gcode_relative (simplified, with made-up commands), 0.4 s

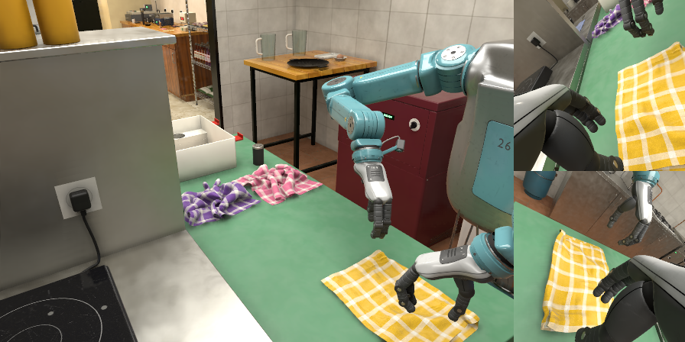R 413 -143 105, 0 0 -100, 53 85 0, 48, tips 15 15 124, 21 78 126, 4 79 125. L 517 82 105, -1 0 -100, -52 85 0, 48, tips 15 -15 124, 21 -78 126, 4 -78 125. Base. Camera 1006 357 601, -46 -78 -44, -85 52 -3

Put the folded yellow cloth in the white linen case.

T1 G91 G1 X-0.4 Y30.2 Z-11.9 A0.0 B0.0 C7.5 S48.4
T2 G91 G1 X2.7 Y-29.3 Z-11.8 A0.1 B-0.3 C-6.7 S48.7
